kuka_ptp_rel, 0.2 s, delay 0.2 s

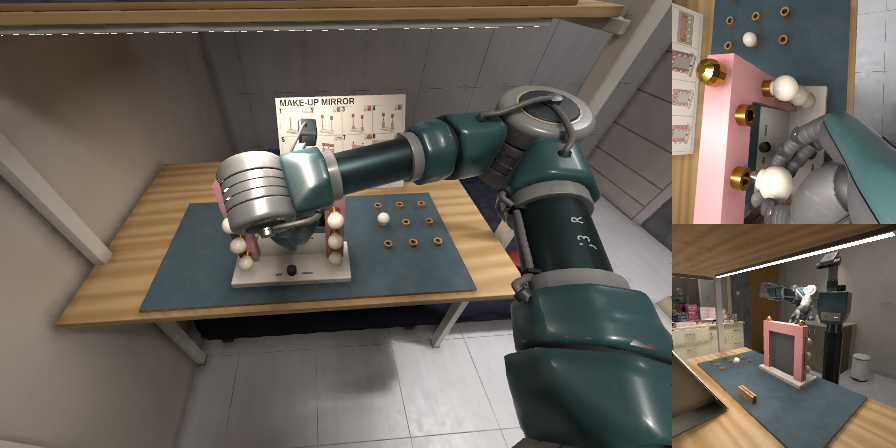R joints 103 32 -95 124 -114 97 46, 523 -40 249, 83 28 -48, -17 -69 -71, 27, tips 16 23 124, 24 65 125, 6 64 125, -10 43 56, -22 42 51. Torso joints 646. Base. Head -17 45. Camera 132 -27 590, 68 -21 -71, -29 -96 0

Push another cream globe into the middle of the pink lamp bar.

PTP_REL {A1 -0.07, A2 0.56, A3 -0.36, A4 0.29, A5 -1.23, A6 -0.82, A7 -1.12}
GRIP(11.6)
